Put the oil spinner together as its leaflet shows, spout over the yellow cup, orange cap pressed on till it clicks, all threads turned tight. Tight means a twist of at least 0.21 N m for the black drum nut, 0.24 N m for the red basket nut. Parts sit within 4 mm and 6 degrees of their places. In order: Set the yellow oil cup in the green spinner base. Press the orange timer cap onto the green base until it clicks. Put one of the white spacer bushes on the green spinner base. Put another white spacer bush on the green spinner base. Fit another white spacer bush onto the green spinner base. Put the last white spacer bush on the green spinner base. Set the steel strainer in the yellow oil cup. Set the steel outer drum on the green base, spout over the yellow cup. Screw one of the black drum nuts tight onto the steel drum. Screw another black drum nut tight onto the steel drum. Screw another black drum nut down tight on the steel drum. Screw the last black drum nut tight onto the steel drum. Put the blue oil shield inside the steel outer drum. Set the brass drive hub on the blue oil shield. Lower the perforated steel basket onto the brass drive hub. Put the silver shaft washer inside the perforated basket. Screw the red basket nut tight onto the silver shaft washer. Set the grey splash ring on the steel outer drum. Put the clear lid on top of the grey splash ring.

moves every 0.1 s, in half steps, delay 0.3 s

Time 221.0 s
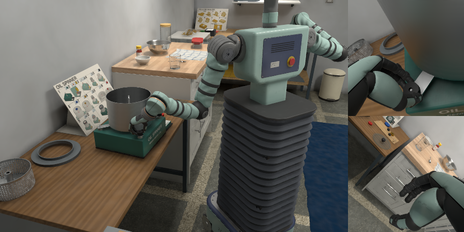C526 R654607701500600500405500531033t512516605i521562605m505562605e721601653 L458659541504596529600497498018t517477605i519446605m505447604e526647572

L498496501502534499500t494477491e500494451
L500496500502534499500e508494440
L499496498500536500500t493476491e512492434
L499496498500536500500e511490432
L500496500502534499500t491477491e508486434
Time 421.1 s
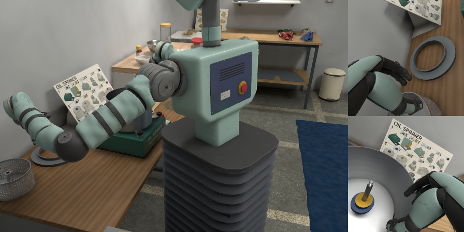C526 R462621587487597481419501559033t513508604i512571605m505537562e541618607 L362640495501600500546500411036t512485605i520437605m505436605e428607428

R591512559508474494500e600510500 L424542480499464503500
R592520556507476495500e601510491 L444560485499466503500
R592524556507476497500e600512483 L466574491499466503500
R593526558509476496500e594512475 L484572494497470503500
R592526556510476498500e587510469 L497558497498478505500
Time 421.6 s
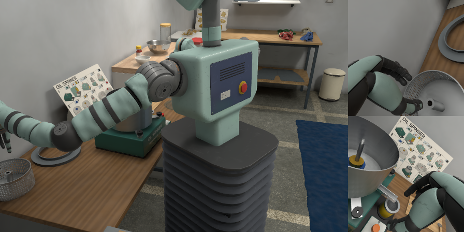C526 R486622604495599487408501538033t513508604i512571605m505537562e568619613 L339648489502600501572499431037t512485605i520437605m505436605e420607440

R591528554510476498500e580510463 L503536501499486503500
R591530554510476498500e570510459 L503514501
R589534555508476499500e559508459
R589538555508478499500e551510461
R586542552506486498500e540512461
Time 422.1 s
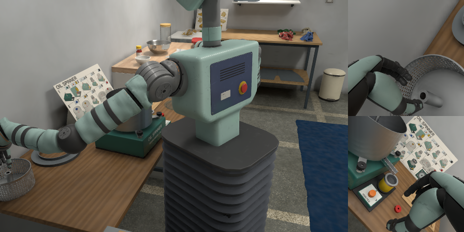C526 R508629618498600494402499518033t513508604i512571605m505537562e593623605 L335663488501600500585499447037t512485605i520437605m505436605e421613447

R580548550504494498500
R566552541
R544550527
R524536511 L502498499
R510516502
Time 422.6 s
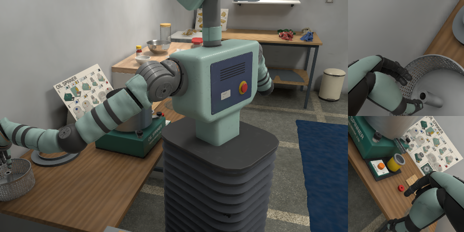C526 R533641634499600499400499502033t513508604i512571605m505537562e607626593 L335664488500600500585500447037t512485605i520437605m505436605e421613447

hold
hold
hold
hold
hold
L503494501
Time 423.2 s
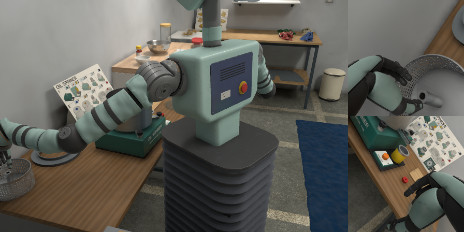C526 R537648636499600500400499502033t513508604i512571605m505537562e608629589 L335664488500600500585500447037t512485605i520437605m505436605e421613447

hold
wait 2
L501516497501500502500
L500532496
L500534496
L501530497t500497500i500503500m500503500
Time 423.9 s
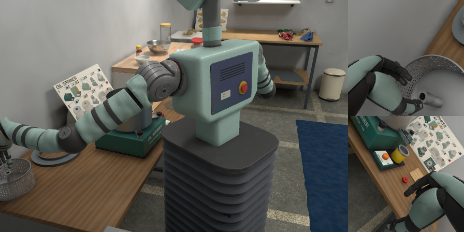C526 R537648636499600500400499502033t513508604i512571605m505537562e608629589 L335664488500600500585500447037t512485605i520437605m505436605e421613447

L500528500t500494500i500505500m500505500
L500524500i500505500m500505500
L502512499t500495500i500505500m500506500
Lt500496500i500505500m500506500
Lt500495500i500505500m500506500
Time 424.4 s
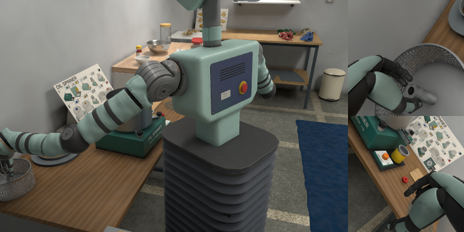C526 R537648636499600500400499502033t513508604i512571605m505537562e608629589 L335673488500600500585500447032t512483605i520439605m505439605e421615451

Lt500501500i500505500m500506500
Lt500501500i500506500m500506500
L502498499t501495499i500502499m500502499
Lt501486496i499504498m500503497
Lt502479493i499506497m500506496
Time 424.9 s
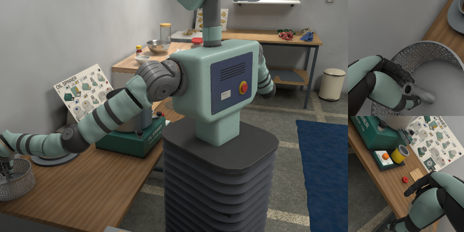C526 R537648636499600500400499502033t513508604i512571605m505537562e608629589 L335675488500600500585500447020t512479605i520447606m505447606e421616452

Lt502479493i499508497m499508496
Lt502481494
Lt502484496i498507498m499507497
Lt501487497i498506498m500505498
L502492499
L502472499
L505446502t501486496i499508498m500506498
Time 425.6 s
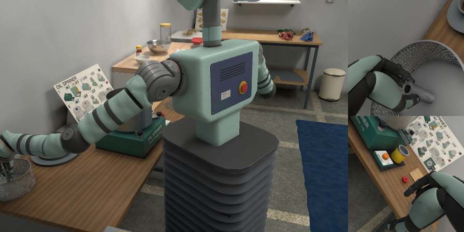C526 R537648636499600500400499502033t513508604i512571605m505537562e608629589 L335675488500600500585500447016t513476604i520447605m505448605e421616452

L516420511t501484495m500507497
L528402519t502483494i499510497m500508497
L540400528t502482494
L552406539500502500500
L557414545502506499500m500509496
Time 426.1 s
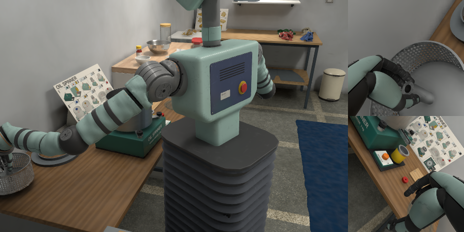C526 R537648636500600500400500502033t513508604i512571605m505537562e608629589 L335668488500600500585500447016t512476604i520447605m505448605e422614447

L562420547502508499500
L566426552501506497500
L569432555501506497500
L572434556500508500500e490484502
L574438555500508500500
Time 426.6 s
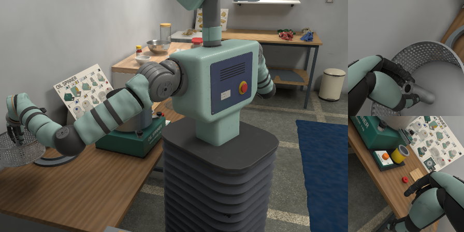C526 R537648636500600500400500502033t513508604i512571605m505537562e608629589 L349642499498600500583501444016t512475604i521447605m505448605e423608437

L575440557501506497500
L575442559501506497500
L576444561501506497500
L576448561501508497500e476480536
L578450560500508500500e476480545
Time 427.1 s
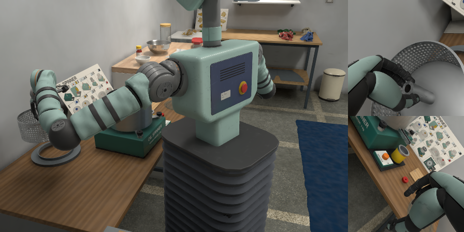C526 R537648636500600500400500502033t513508604i512571605m505537562e608629589 L369626515499600500580501440016t512475604i521447605m505448605e420602437

L581452561500506500500e476480550
L582456563502506499500
L582462565501508497500
L582464565499508498500i497511496
L580464564500506500500e481482578
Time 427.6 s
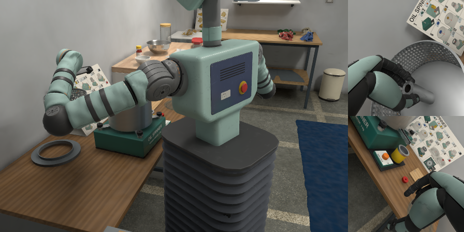C526 R537648636500600500400500502033t513508604i512571605m505537562e608628589 L389613532499600500576501435015t512475604i521447605m505448605e414596447

L580466564502506499500
L582468565502506499500
L583468562502506499500
L583472562502508499500e505472593
L582480563e513478597
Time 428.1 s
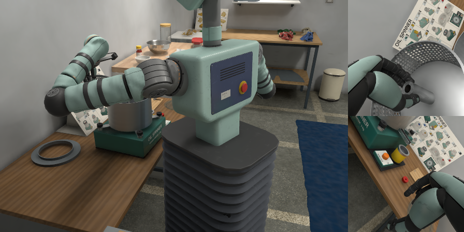C526 R537648636500600500400500502033t513508604i512571605m505537562e608629589 L411605550499600500572501431016t512476604i520447605m505448605e408590468

L582488563e519478594
L575504557499502498500e522490582
L562520547
L538534527
L517538508
